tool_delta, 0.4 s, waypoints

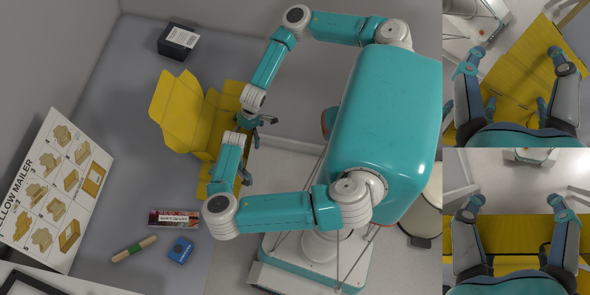R 113 1472 948, -4 100 1, -84 -3 -54, 122, tips 0 -68 123, 68 0 123, 0 68 123, -68 0 123. L 56 1462 761, -1 100 -2, -28 -2 -96, 122, tips 0 68 123, 68 0 123, 0 -67 124, -68 0 123. Base. Camera 2283, 1 86 51, 100 -2 0

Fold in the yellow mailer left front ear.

R500497510503503500485t500500499m500493502r512500502 L504469502501500507504t500500499i500500500m500497499r500500499
